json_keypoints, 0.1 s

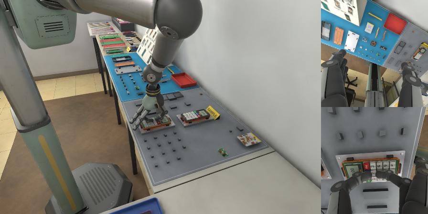R 300 -339 27, 1 1 -100, -94 34 -1, 6, tips 0 -14 129, 23 95 135, 0 9 131, -23 98 133. L 595 52 429, 0 0 -100, 0 -100 0, 126, tips 0 76 145, 23 -74 147, 0 -74 147, -23 -74 147. Base. Camera -113 -866 557, 54 63 -56, 76 -65 0
{"right": {"points": [298.5, -340.1, 147.1, 312.3, -343.4, 27.2, 287.7, -334.6, 27.0], "thumb": [0.0, -14.4, 129.1], "index": [23.0, 94.7, 135.5], "middle": [0.0, 9.5, 130.5], "ring": [-23.0, 97.9, 133.4]}, "left": {"points": [595.3, 51.9, 549.3, 595.2, -21.0, 429.1, 595.1, 125.1, 429.4], "thumb": [0.0, 75.7, 144.9], "index": [23.0, -74.0, 146.6], "middle": [0.0, -74.0, 146.6], "ring": [-23.0, -74.0, 146.6]}, "base": [0.0, 0.0, 0.000]}

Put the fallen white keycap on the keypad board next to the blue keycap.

{"right": {"points": [298.1, -339.9, 151.2, 313.3, -343.7, 31.3, 285.6, -333.6, 31.1], "thumb": [0.0, -16.4, 129.1], "index": [23.0, 95.1, 134.8], "middle": [0.0, 11.5, 130.5], "ring": [-23.0, 98.2, 133.0]}, "left": {"points": [595.3, 51.7, 549.3, 595.2, -21.2, 429.3, 595.2, 124.9, 429.4]}, "base": [-0.1, 0.1, 0.000]}
